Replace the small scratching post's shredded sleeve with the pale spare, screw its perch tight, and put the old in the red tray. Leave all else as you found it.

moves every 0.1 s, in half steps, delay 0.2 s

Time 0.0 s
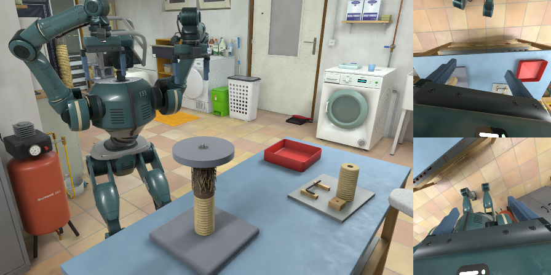C521 R413544509500600500415500447110e344518519 L484552526500600500585500553110e487518598

hold
R500496500 L500496500
R500488500e500488500 L500488500e500488500
R500478500e500476500 L500478500e500476500
R500468500e498464499 L500468500e502464501
R500458500e500458500 L500458500e500458500
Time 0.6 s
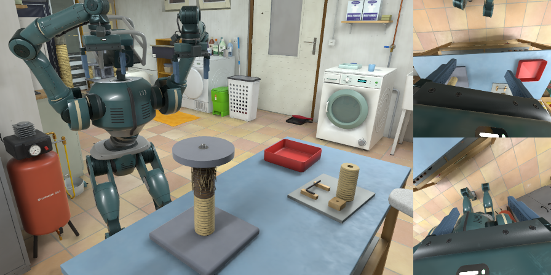C521 R413542509500600500415500447110e344517519 L484550526500600500585500553110e487518598

R500448500e504454502 L500448500e499456497
R500446500e504456502 L500446500e497456496
R500452500e502458501 L500452500e498458499
R500458500e500460500 L500458500e500458500
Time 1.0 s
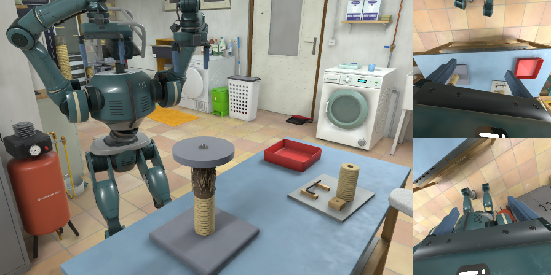C521 R413533509500600500415500447110e344508519 L484540526500600500585500553110e487509598

R500462500e498460499 L500460500e502458501
R500460500e498458499 L500460500e500458500
R500458500e500458500 L500458500e500458500
R500456500e502458501 L500456500e500458500
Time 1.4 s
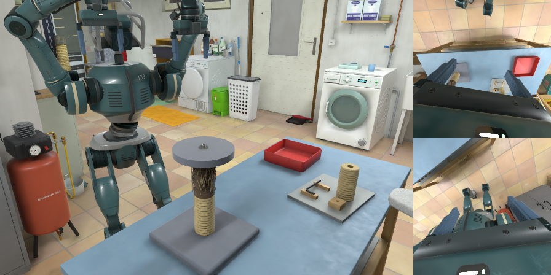C521 R413523509500600500415500447110e345499519 L484531526500600500585500553110e487500597

R500460500e500458500 L500460500e500458500
R500460500e500458500 L500462500e500458500
R500458500e500458500 L500460500e500458500
R500460500e500458500 L500458500e500458500
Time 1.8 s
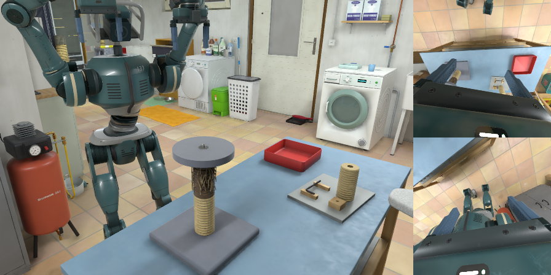C521 R413513509500600500415500447110e345488519 L484521526500600500585500553110e487489597

R500460500e500458500 L500458500e500458500
R500458500e500458500 L500458500e500458500
R500458500e500458500 L500460500e500458500
R500458500e500458500 L500458500e500458500
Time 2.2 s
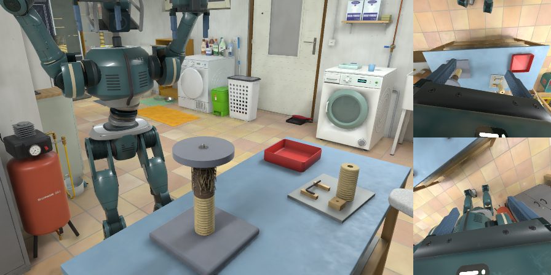C521 R413504509500600500415500447110e345479519 L484512526500600500585500553110e487480598

R500462500e498458499 L500462500e502458501
R500472500e495460497 L500470500e504458505
R500484500e496474498 L500484500e503472504
L500494500
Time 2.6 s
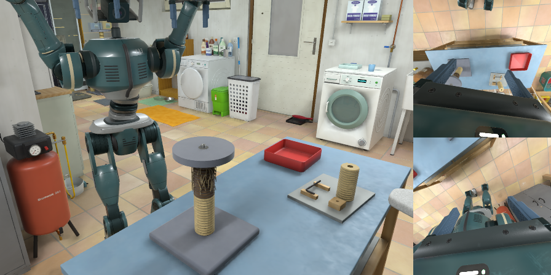C521 R413497509500600500415500447110e344472519 L483505526500600500585500553110e487473598

R500498500
hold
hold
hold
B504497500
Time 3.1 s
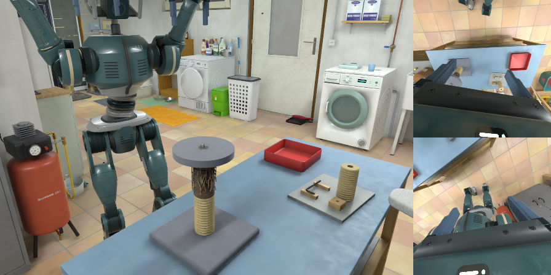C521 R413496509500600500415500447110e344469519 L484503526500600500585500553110e487470598

B513491499
B525484498
B536477496
B544471496
B549468496
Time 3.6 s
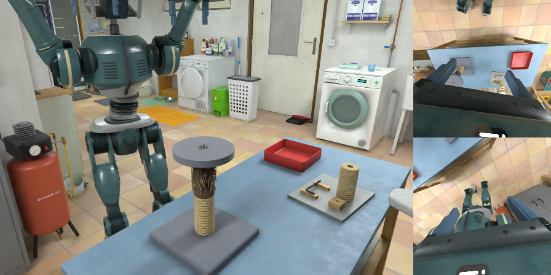C521 R413495504500600499415500447110e344469513 L483503521500600500585500553110e487470592

B550467496
B548468495
B543471496
B535477497
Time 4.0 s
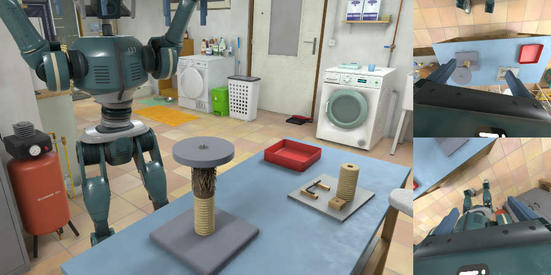C521 R411496475500600500414500448110e342469483 L482503491500600500586500552110e486470560

B524484498
B512492499
hold
hold
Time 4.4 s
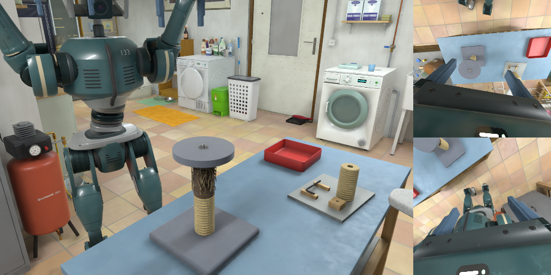C521 R410496459500600500414500449110e341469471 L480504474500600500586500551110e486470547

hold
hold
hold
hold
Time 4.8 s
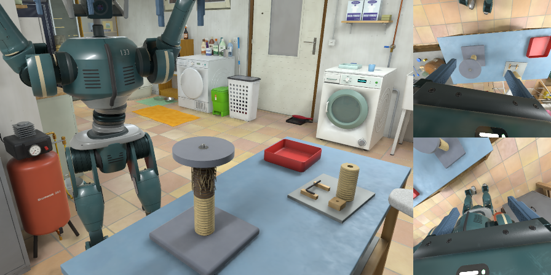C521 R410496460500600500414500449110e341469471 L480503475500600500586500551110e486470546

hold
R509518496501502494460e493510483 L503518490500498500460e514508492
R520542488502502488460e485526460 L506538476500498500460e527520480
R538570477504506475460e474544438 L511566458500496500460e539534466
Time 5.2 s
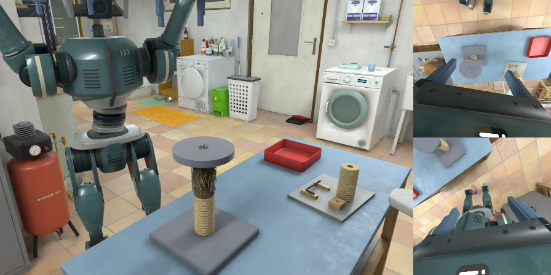C521 R410496459501600500414500449110e340470469 L480503474500600500586500551110e487470546

R552590471504508463460e460552439 L515588447500492500460
R560604469505510453460e449552452 L517604439500490500460e530540450
R562610470507512445462e443558458 L517608436498490499460e531548444
R564612466510514440500e442568457 L518610434498490499460e523550442
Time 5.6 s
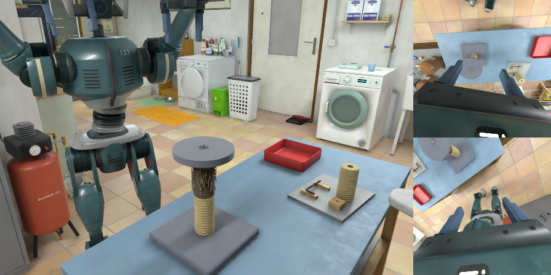C521 R419512455521598502414520453079e333479458 L483519465500600500584500555074e494478537

R565610465509514437500e447576455 L520608434500490500500
R563608464511516433500e458580456 L522608430500490500500e513562434
R560602465513516434500e471574461 L520600429498492499500
R552586471512514445500 L518576437498494499500
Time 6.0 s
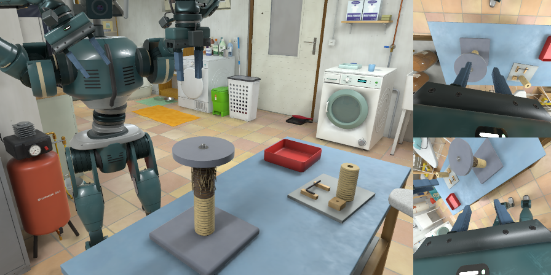C521 R432535448561579504427558464045e322495448 L487542451500600500579500561038e497489523

R539568478511514456500 L514550449500496500500
R534558484510512460500 L513538455500496500500
R533556486511508463500e555480487 L513532459
R533556481509510466500e557506472 L511522467498498499500
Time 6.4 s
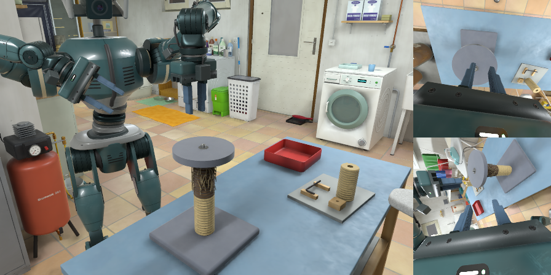C521 R441551443585553503449583476045e322502444 L490556439500600500577500564030e496498514

R532556474509514466500e554542459 L507512474
R531556476509514466500e553564454 L504508480
R544558478512514466500e556590451 L502506488
R558562477513516464500e569608453 L503502495
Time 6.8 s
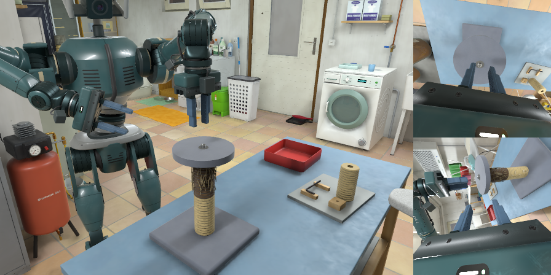C521 R448563439596529499471595487045e334504438 L493561432500600500576500566030e493504507

R558554481513514468500e564602466
R547534489510510478500e546584482
R529516493505506487500e523554492
Re504532497
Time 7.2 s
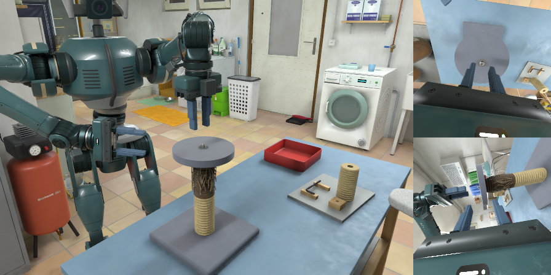C521 R459575435599506491494600498045e347524429 L493562430500600500576500565030e492506506

R503500499
hold
hold
R503500499500500500495 L501502498500500500494
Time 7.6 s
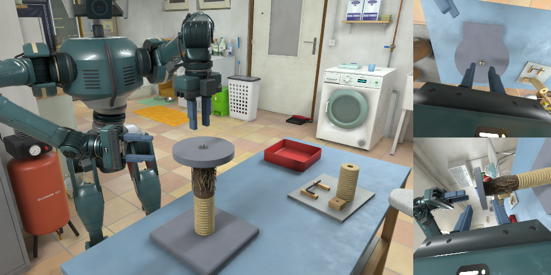C521 R463577434599500488500600500045e349532428 L493562430500600500576500565030e492506506

R519500499e505516498 L504514497
R539500496502500501500e517526498 L507530495502500501500
R559500491503500499500e542522498 L511544492501500503500
R574500490503500499492e564512500 L511548492e514536492
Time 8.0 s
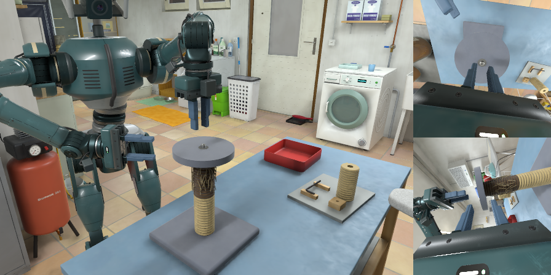C521 R466577434599500488500600500040e351535428 L493564430500600500576500565024e492507505

R573500492 L507538495
R565502494502500501500 L504528497
R551498494 L501516498
R540500494 L500516500
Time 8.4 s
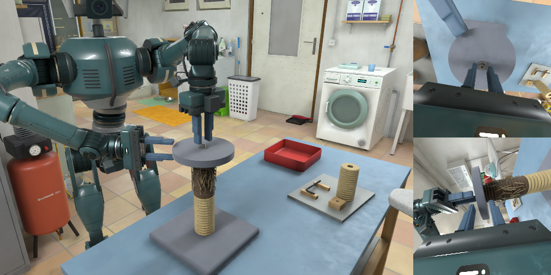C521 R479577432599500488500600501032e361537428 L495572429499600500576501565024e494513504

R523500496
hold
R500498500
R500498500500500500468 L500500500500500500496
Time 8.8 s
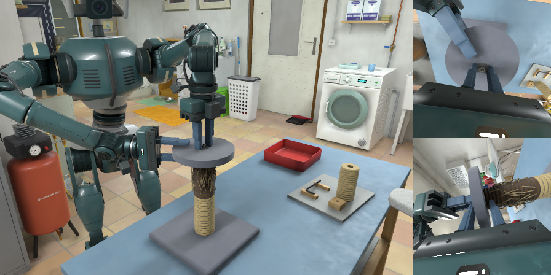C521 R488577431599500488500600502032e369538429 L495575428499600500576501565024e494514503

hold
hold
hold
hold
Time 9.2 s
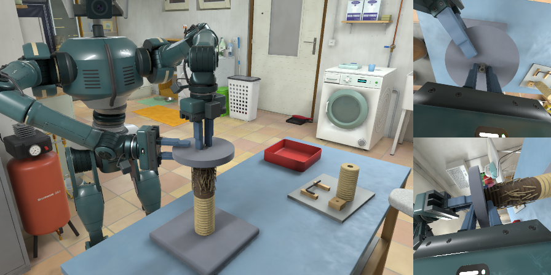C521 R488577431599500488500600502020e369538429 L495575428499600500576501565020e494514503

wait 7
L499500502500500500480
hold
hold
hold
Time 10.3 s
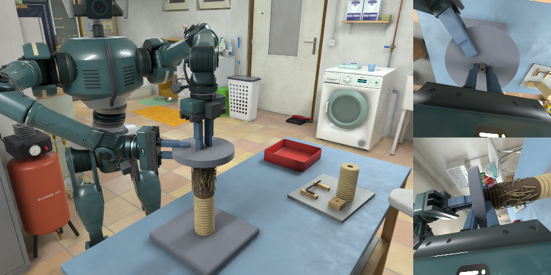C521 R488577431599500488501600502018e369539429 L495575429499600500576501565013e494514503

L500500500500472500500
L500498500500426500500
L500498500500392500500
L500498500502380501500
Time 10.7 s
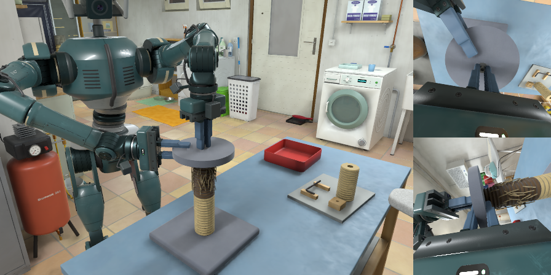C521 R488577431599500488501600502018e369539429 L495575428499600500571501571011e494514503

L500498500502380501500
L500498500501380498500e503504499
R499498502 L498498499501378498500
L499498497500378500500
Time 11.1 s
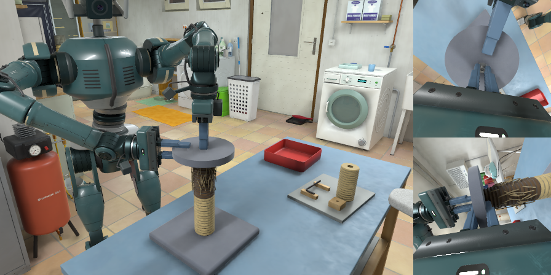C521 R488577431599500488500600502018e369538429 L495575429498600500496500600011e493513503

L499498497500378500500e500502500
L499498497500380500500
L502498496500380500500
L502498496501378498500e498502499
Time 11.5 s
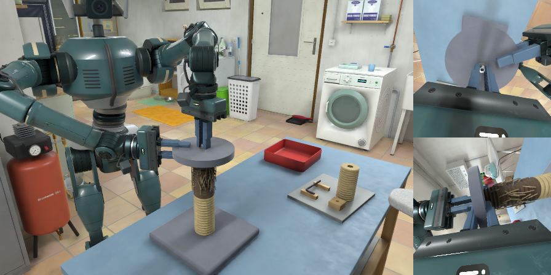C521 R488577431599500488500600502018e369538429 L495575429499600500414499550011e494513504

L502498496501378498500
L502500496500378500500
L502498496499378497500e502500501
L502498496499378497500
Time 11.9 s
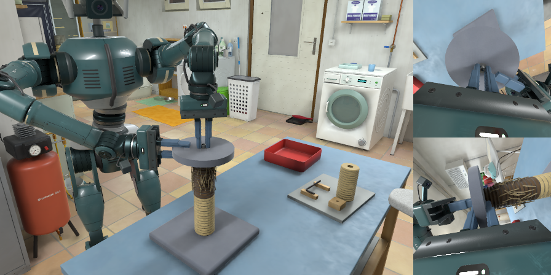C521 R487577431599501488499600502018e369538429 L495575429498600501403499476011e493513503

L504498497500378500500
L504498497501378498500e498502499
L504498497501378498500
L504498497501380498500e501504503
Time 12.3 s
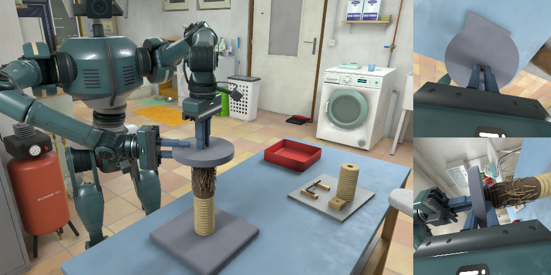C521 R487577431599500488500600502018e369538429 L495575429498600500468500405011e493513503

L504498497501380498500
L504498500501378498500
L504498500501378498500
L504498500501378498500
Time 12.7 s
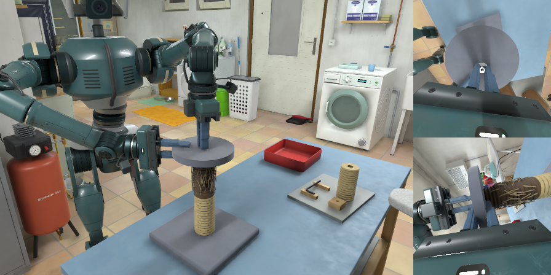C521 R487577431599500488500600502018e369538429 L495575429498600500553501415011e493513503

L503498499501404498500
L503498499501452498500
hold
hold
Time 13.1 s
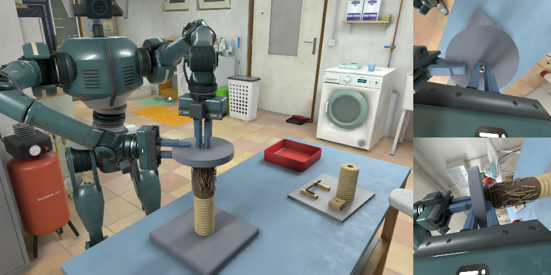C521 R487577431599500488500600502018e369538429 L495575428499600500596501471011e492511503

L502498501500500500510
L502498501500500500509
L502500501
hold
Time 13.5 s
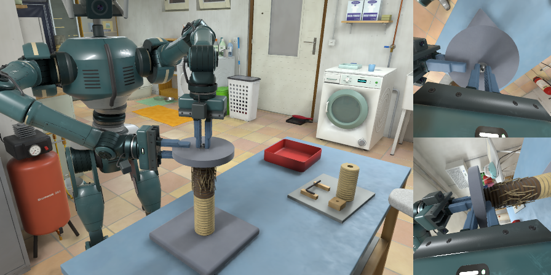C521 R487577431599501488500600502018e369538429 L495575428499600500597501476017e492511503

L500502500500510500500
L500500500500550500500
L499500502500594500500
L499500502500618500500
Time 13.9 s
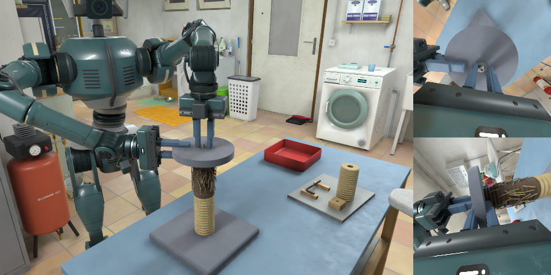C521 R487577431599500488500600502018e369538429 L495575428499600500596501474020e492511503

L500500500497622501500
L500500500499622502500
L500500500500622500500
L500500500498622499500
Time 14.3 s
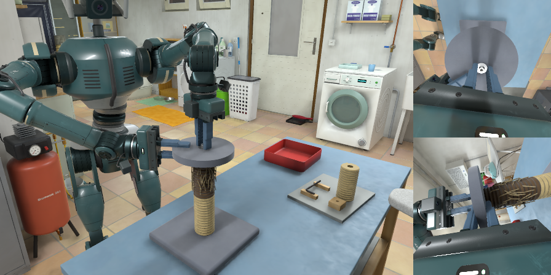C521 R487577431599500488500600502018e369538429 L495575429499600500541500409020e494514504

L500500500498622499500e504502502
L500500500500622500500
L498498499499622502500
L500500500499622502500
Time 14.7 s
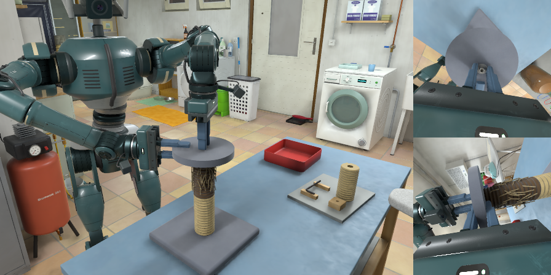C521 R488577431599500488500600502018e369538429 L495575429499600500454500411020e495516504

L502500501498622499500
L500500500498622499500
L499500502499622502500
L500500500499622502500
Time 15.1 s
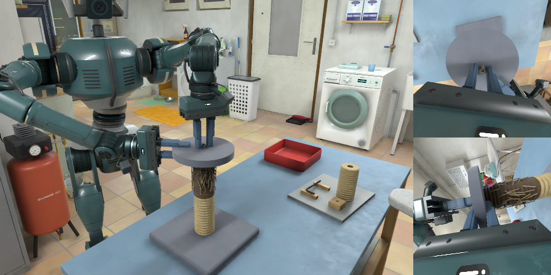C521 R487577431599500488500600502018e369538429 L495575429499600500402499480020e496518504

L500500500500622500500
L500500500500622500500
L500500500500622500500e500504500
L500500500497622501500
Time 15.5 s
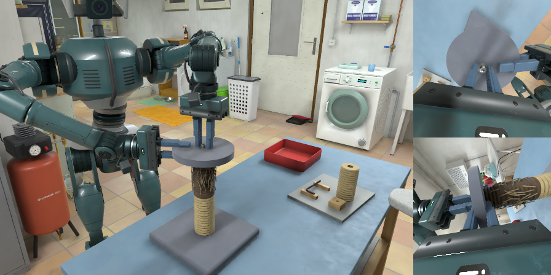C521 R488577431599500488500600502018e369538429 L495575429499600500417499555020e497520504

L500500500497622501500
L500500500499622502500
L500500500500622500500
L499500502500622500500
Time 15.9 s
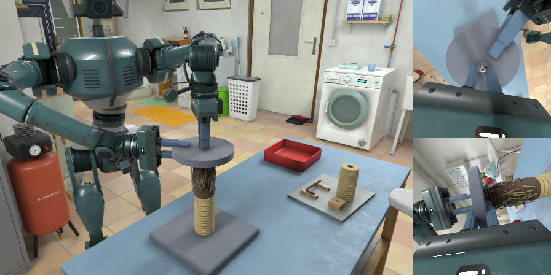C521 R487577431599501488500600502018e369538429 L495575429499600500491500600020e498521504

L499500502500622500500
L500500500499622502500
L500500500497614501500e503498499
L502500501498572499500
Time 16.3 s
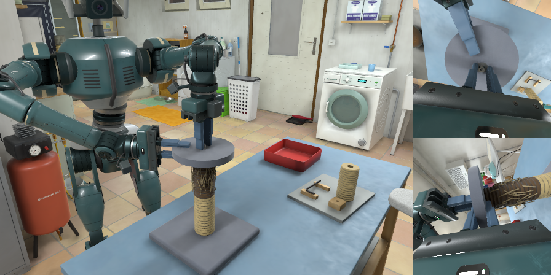C521 R487577431599500488500600502018e369538429 L495575429499600500579501561020e498523504

hold
L500500500500504500500
hold
hold
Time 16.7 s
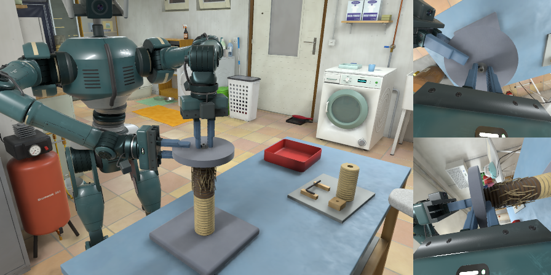C521 R487577431599500488500600502018e369538429 L496575429499600500597501522020e499522504

L500500500500500500480
hold
hold
hold
L504500502500492500500
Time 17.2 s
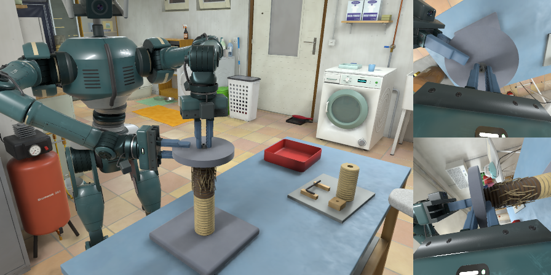C521 R487577431599500488500600502018e369538429 L495575429499600500598501522013e498522504

L502500501501450498500
L504500502503406499500
L504500502503384499500
L504500502501380498500
